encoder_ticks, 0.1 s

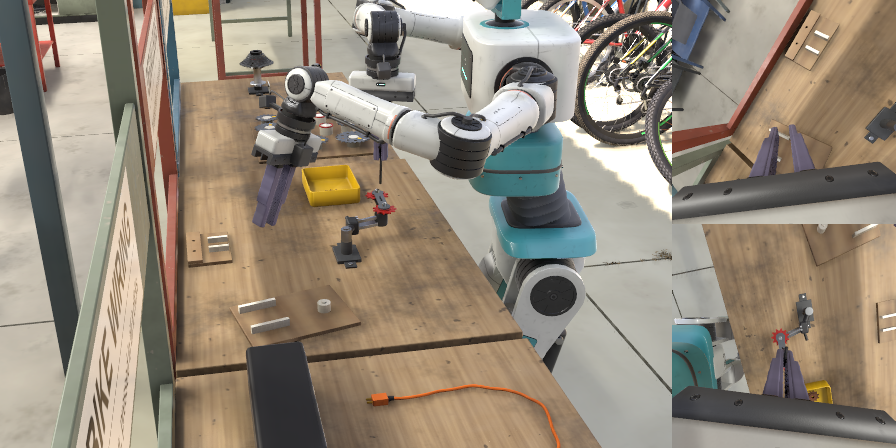R joints 103 -10 -82 85 -78 96 -165, 329 135 195, 2 1 -100, 99 -14 2, 4. L joints 88 63 -76 99 -104 89 -3, 542 379 161, 33 9 -94, -55 -79 -27, 20. Torso joints 377. Base. Camera 346 1775 799, 4 -91 -42, -100 -4 -2
3225,1930,1117,3019,1156,3142,173,4,3053,2768,1178,3169,864,3063,2019,20,377,0,0,2048

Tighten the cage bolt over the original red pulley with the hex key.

3204,1891,1096,2987,1144,3127,160,0,3052,2764,1180,3163,855,3064,2054,20,377,0,0,2048
